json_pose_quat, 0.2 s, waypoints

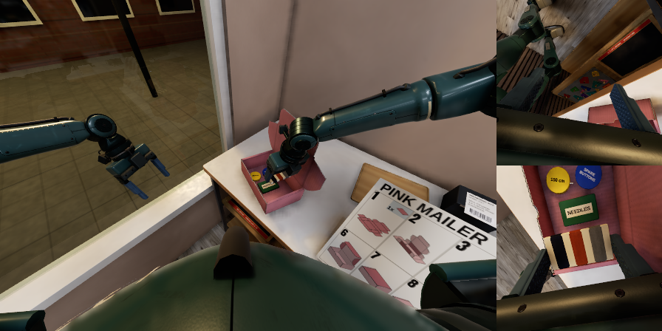R 466 -132 144, 24 9 -97, 35 -94 0, 79. L 450 276 145, -20 -38 -90, 91 -42 -2, 88. Base. Head -4 47. Camera 108 -5 576, 68 -4 -73, -6 -100 0
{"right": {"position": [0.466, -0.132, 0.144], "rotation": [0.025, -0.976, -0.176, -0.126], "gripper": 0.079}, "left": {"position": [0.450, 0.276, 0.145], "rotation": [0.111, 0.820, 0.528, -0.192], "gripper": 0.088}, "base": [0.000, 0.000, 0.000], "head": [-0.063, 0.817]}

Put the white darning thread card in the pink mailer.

{"right": {"position": [0.465, -0.135, 0.104], "rotation": [0.025, -0.976, -0.175, -0.128], "gripper": 0.069}, "left": {"position": [0.451, 0.276, 0.145]}}
